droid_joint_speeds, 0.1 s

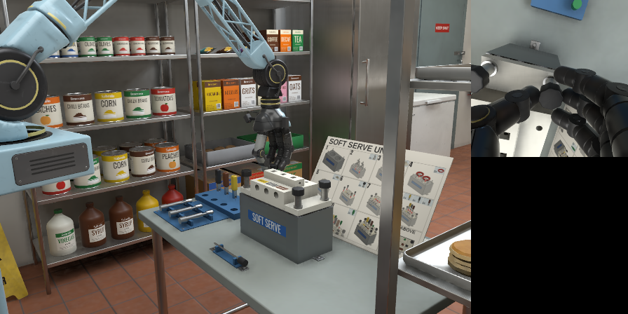R joints -2 46 -14 96 16 40 -20, 762 -94 201, 0 0 -100, 100 -1 0, 26, tips 0 -24 176, 30 13 176, 0 25 179, -30 14 176. Torso joints 616. Base. Camera -203 -892 527, 69 68 -23, 70 -72 -3

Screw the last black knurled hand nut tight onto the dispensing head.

[-0.31, 0.09, -0.45, -0.02, 0.46, 0.11, 1.57, 0.93, 0.000, 0.000, 0.000, 0.000, 0.000, 0.000, 0.000, 0.000, 0.000, 0.000, 0.000, 0.000, 0.000, 0.000, 0.000, 0.00]
